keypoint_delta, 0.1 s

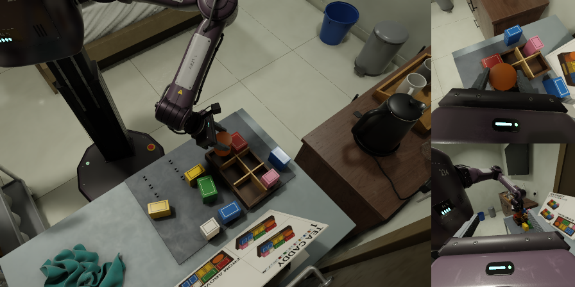R -508 538 394, 93 7 37, 36 11 -92, 110. L 46 844 494, 65 76 8, 13 0 -99, 59. Base. Camera 1015, 2 87 49, 100 -2 0

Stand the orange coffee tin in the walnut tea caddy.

R500500500500500501500500501 L500507500498499506500499495 B500500500
